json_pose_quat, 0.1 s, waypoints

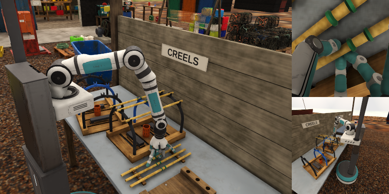R 467 -300 28, 0 0 -100, 11 99 0, 11, tips 0 -12 146, 105 -34 136, 7 12 146, -8 12 146, -106 -34 135. Base. Camera -328 -1001 967, 62 64 -45, 73 -68 3
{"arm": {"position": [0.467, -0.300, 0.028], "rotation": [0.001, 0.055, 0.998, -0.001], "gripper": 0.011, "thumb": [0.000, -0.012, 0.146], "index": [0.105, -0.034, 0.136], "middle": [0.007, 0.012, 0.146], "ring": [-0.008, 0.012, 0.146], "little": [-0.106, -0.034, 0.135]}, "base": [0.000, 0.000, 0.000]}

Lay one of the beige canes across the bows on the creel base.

{"arm": {"position": [0.467, -0.300, 0.096], "rotation": [-0.001, 0.059, 0.998, 0.000], "gripper": 0.000, "thumb": [0.000, 0.006, 0.134], "index": [0.101, -0.033, 0.140], "middle": [-0.003, -0.004, 0.136], "ring": [0.001, -0.002, 0.137], "little": [-0.095, -0.031, 0.142]}}
